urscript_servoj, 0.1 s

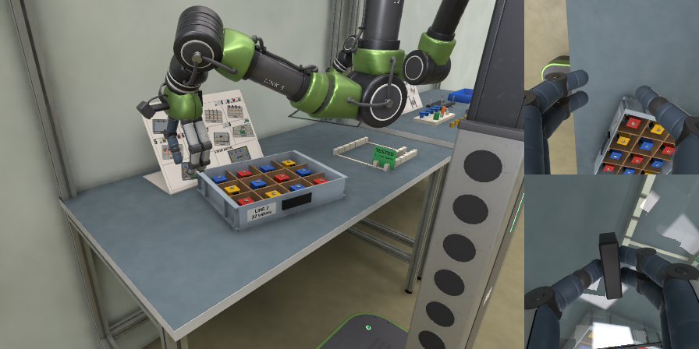R joints 21 9 93 26 -74 135, 552 -350 196, -3 -1 -100, -92 -39 3, 10, tips 0 -14 144, 12 12 146, -12 13 146. L joints 65 -7 122 36 -94 124, 287 510 261, 0 0 -100, 100 0 0, 45, tips 0 32 146, 12 -30 146, -12 -30 147. Torso joints 831. Base. Camera -264 833 512, 66 -63 -41, -69 -73 1
servoj([0.3596, 0.1577, 1.6183, 0.4612, -1.2866, 2.3630]) # right
rq_move(236) # right
set_thumb([0.000, -0.014, 0.144]) # right
set_index([0.012, 0.012, 0.146]) # right
set_middle([-0.012, 0.013, 0.146]) # right
servoj([1.1353, -0.1223, 2.1241, 0.6252, -1.6451, 2.1665]) # left
rq_move(163) # left
set_thumb([0.000, 0.032, 0.146]) # left
set_index([0.012, -0.030, 0.146]) # left
set_middle([-0.012, -0.030, 0.147]) # left
set_torso([0.831])
set_base([0.000, 0.000, 0.0000])

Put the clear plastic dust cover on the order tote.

servoj([0.2733, 0.0676, 1.6948, 0.5920, -1.4174, 2.1092]) # right
rq_move(255) # right
set_thumb([0.000, 0.009, 0.133]) # right
set_index([0.012, -0.010, 0.136]) # right
set_middle([-0.012, -0.008, 0.136]) # right
servoj([1.1343, -0.1217, 2.1229, 0.6250, -1.6443, 2.1671]) # left
rq_move(164) # left
set_base([0.000, 0.000, 0.0001])
